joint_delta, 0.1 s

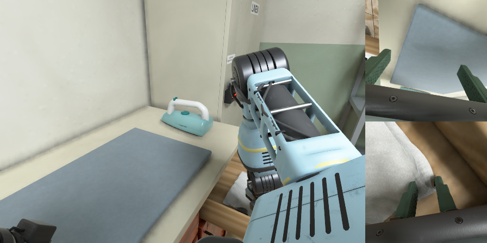R joints -21 134 -47 117 -3 -12 63, 176 -630 744, -10 -29 -95, -87 49 -6, 29. L joints 109 6 -74 102 -106 74 -164, 435 -152 982, 13 -55 -83, 98 22 1, 110. Torso joints 386. Head -59 25. Camera 169 -79 1322, 47 -78 -42, -86 -52 0

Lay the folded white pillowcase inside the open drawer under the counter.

R485493512493504495499500 L500500500500500500500501
